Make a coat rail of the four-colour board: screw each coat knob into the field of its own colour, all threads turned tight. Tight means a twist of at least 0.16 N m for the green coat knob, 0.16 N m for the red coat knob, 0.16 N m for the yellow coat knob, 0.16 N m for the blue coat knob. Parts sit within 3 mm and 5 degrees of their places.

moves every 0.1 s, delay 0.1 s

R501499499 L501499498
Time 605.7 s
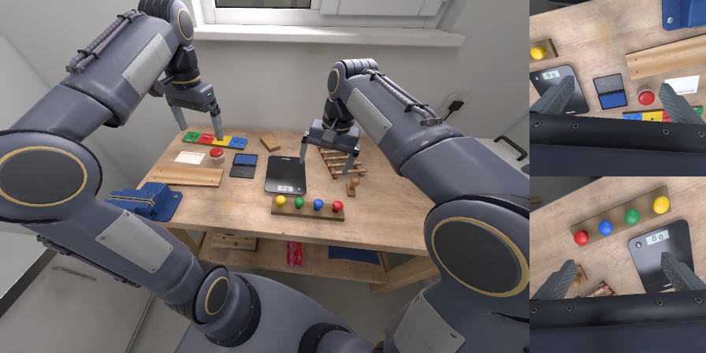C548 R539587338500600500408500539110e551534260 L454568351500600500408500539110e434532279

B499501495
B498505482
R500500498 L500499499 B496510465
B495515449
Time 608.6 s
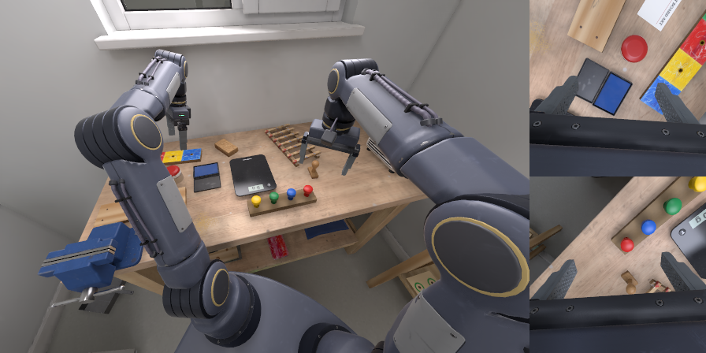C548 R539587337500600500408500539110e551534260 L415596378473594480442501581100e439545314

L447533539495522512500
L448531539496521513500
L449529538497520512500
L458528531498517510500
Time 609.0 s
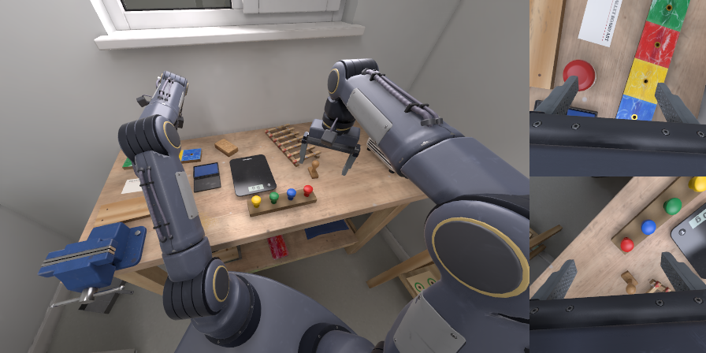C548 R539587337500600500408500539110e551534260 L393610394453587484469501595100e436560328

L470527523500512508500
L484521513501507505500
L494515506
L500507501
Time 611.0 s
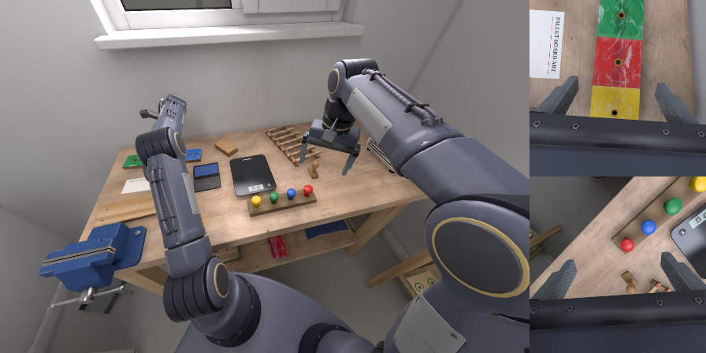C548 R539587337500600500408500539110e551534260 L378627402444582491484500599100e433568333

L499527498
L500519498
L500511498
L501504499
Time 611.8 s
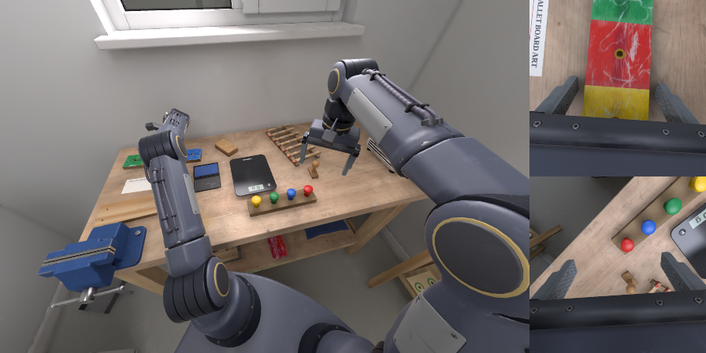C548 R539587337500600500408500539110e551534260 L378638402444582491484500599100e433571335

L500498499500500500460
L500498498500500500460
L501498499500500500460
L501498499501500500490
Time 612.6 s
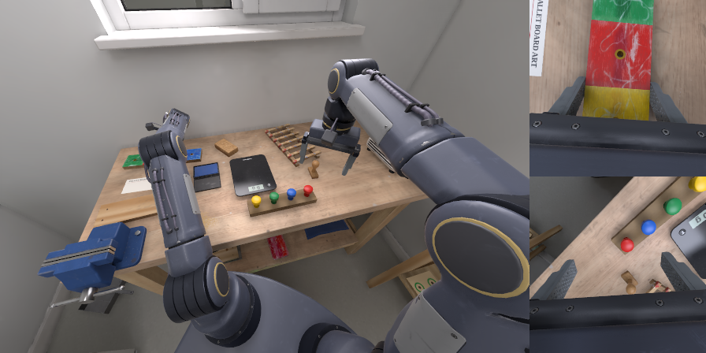C548 R539587337500600500408500539110e551534260 L378638402444582490484500599080e433571335

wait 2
L500494498
L501489498
L503478498
L507469498
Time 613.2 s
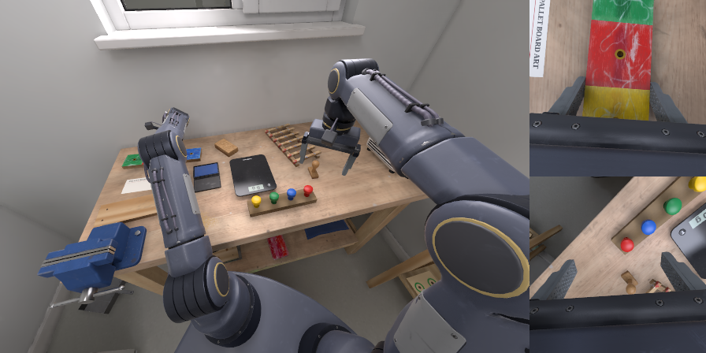C548 R539587337500600500408500539110e552534260 L378636402444582491484500599080e433569334

L517463495
L530463493
L542467491500503501500
L551472489500506501500
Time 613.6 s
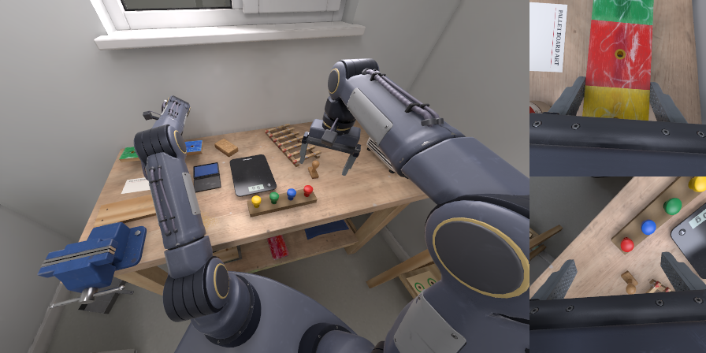C548 R539587337500600500408500539110e552534260 L386622401444582491484500599080e438560329

L557479488500512500500
L560484489500517500500e510470472
L563486490500522500500
L563487490500523500500
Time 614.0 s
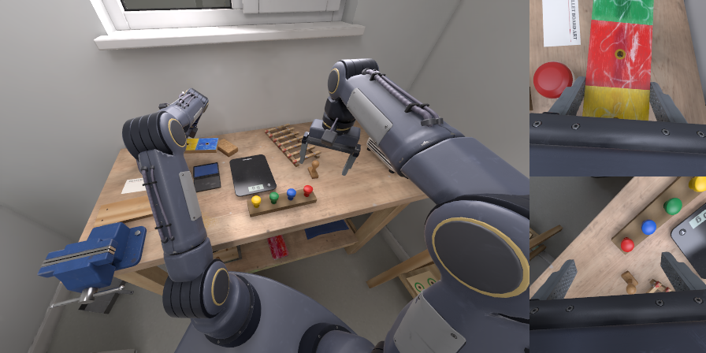C548 R539587337500600500408500539110e551534260 L409615397442581502504500600080e443547317

L563488490500523499500
L565489490500524499500
L563489490499524500500
L564488490500524500500
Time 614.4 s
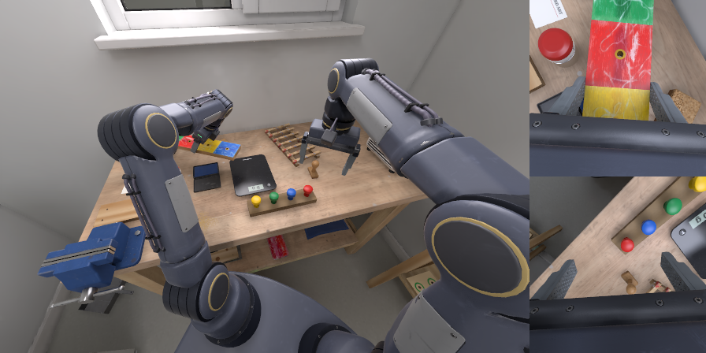C548 R539587337500600500408500539110e551534260 L435610393447582521537500593080e445540308

L565488489500524500500
L564488489500523500500
L562489489500522500500
L558489490500521500500
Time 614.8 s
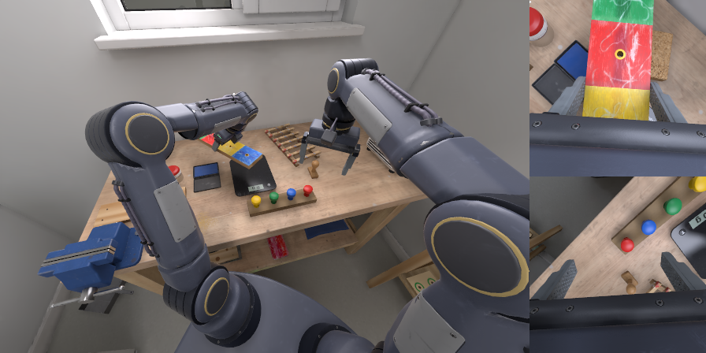C548 R539587337500600500408500539110e551534260 L464606389458582540569500573080e447537303

L543492492500516500500
L530494494500511500500
L514497497500505500500
hold
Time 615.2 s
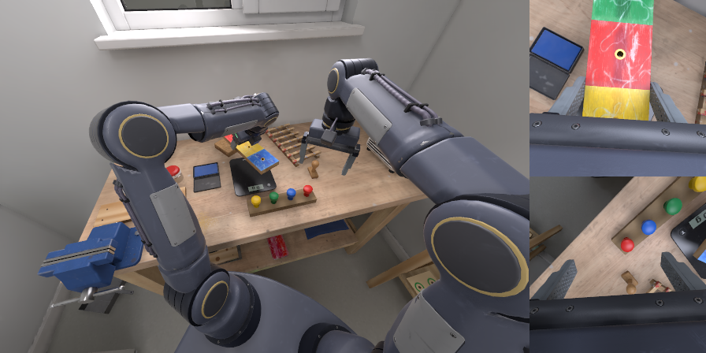C548 R539587337500600500408500539110e551534260 L477604387465582546580500560080e449536302

L500498499
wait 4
L500499499
hold
hold
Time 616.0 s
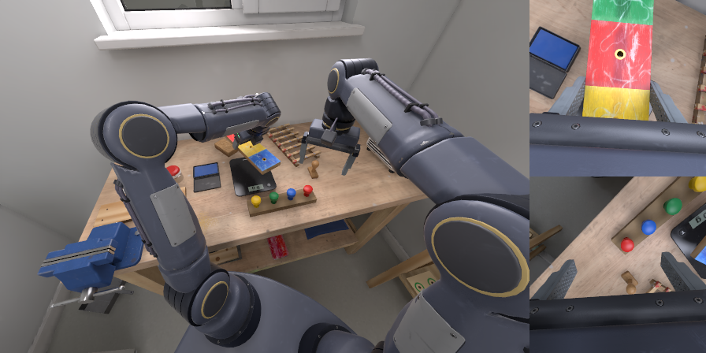C548 R539587337500600500408500539110e551534260 L477604387465582546580500560080e449536302

L500498498
hold
B502496495
B509486482
B518472465
B524461451
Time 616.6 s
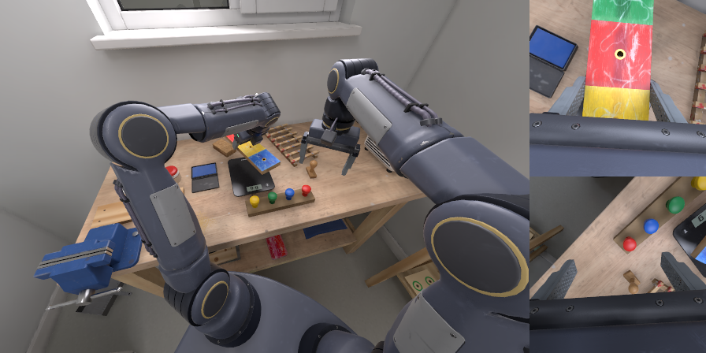C548 R540587338500600500408500539110e555534260 L478604387466582546580500560080e454536304

B527456445
B524459450
B519469462
B510484480
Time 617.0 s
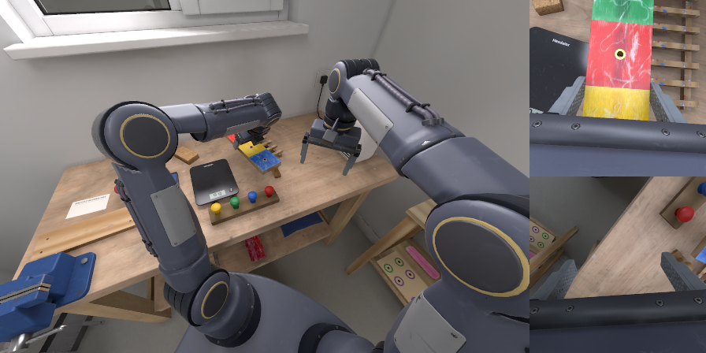C548 R539587337500600500408500540110e552534259 L477604387465582546580501560080e450536302

B507492487
B514486478
B525474461
B533464449
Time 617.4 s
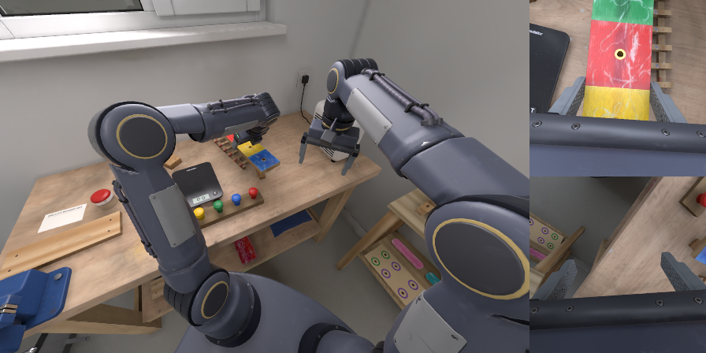C548 R539586338501600500408501539110e556534261 L478603388466582546580499560080e454536305

B535461446
B531466453
B523476466
B510490484
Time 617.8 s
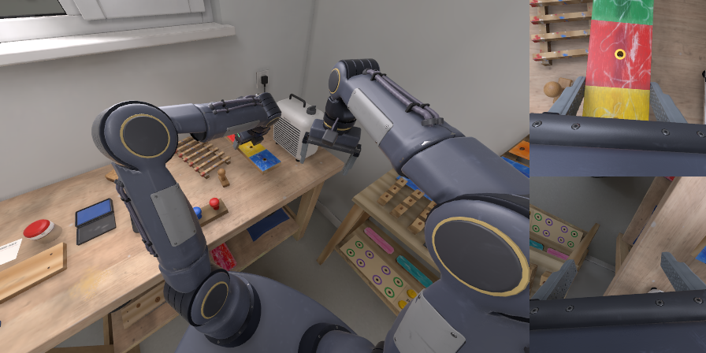C548 R539587337499600500408500540110e551534259 L477604387465582546580501560080e449536302

hold
hold
hold
hold
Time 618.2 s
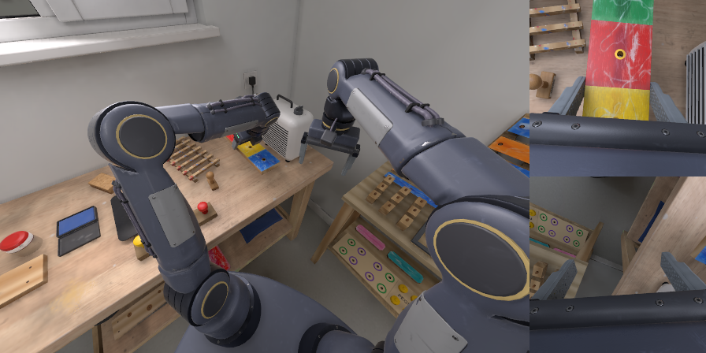C548 R539587337500600500408500539110e552534260 L477603387466582546580500560080e449536302

hold
hold
hold
hold
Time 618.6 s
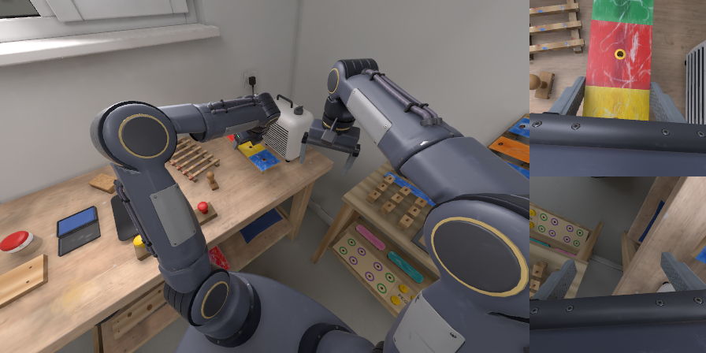C548 R539587337500600500408500539110e551534260 L477604387465582546580500560080e448536302

hold
L501505499
L501514499
L500530499
L500541498
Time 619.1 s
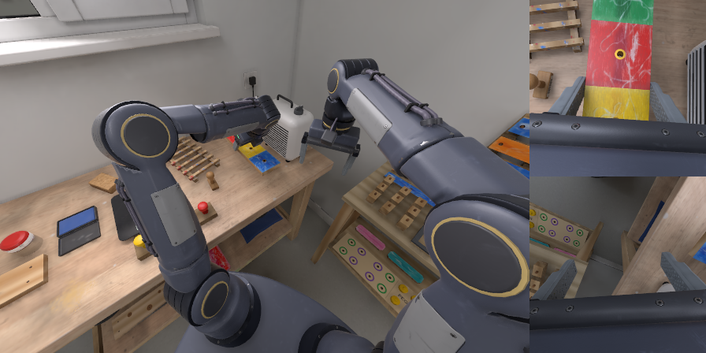C548 R539587337500600500408500539110e551534260 L477608387465582546580500560080e449537304

L500549498
L501549499
L501545499
L501536498
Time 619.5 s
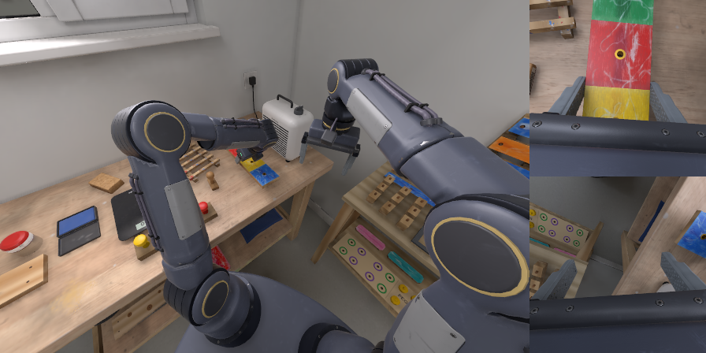C548 R539587337500600500408500539110e551534260 L477628387465582546580500560080e453540311

L501523498
L500515498
L500507499
L500504498
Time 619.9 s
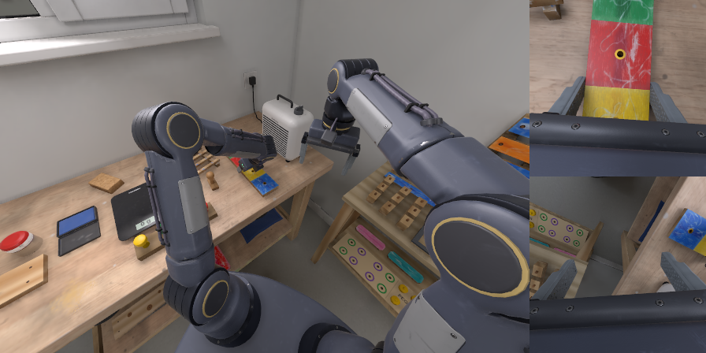C548 R539587337500600500408500539110e551534260 L477638387465582546580500560080e455542314

hold
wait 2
L501499499501500500518
hold
hold
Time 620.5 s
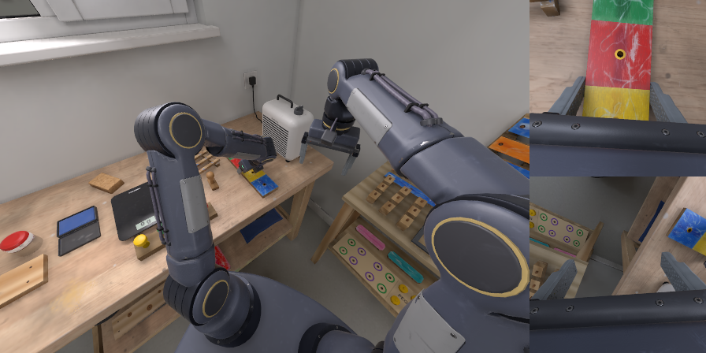C548 R539587337500600500408500539110e551534260 L478638387466582546580500560080e455543315

hold
hold
L500499499500500500500
L500497499
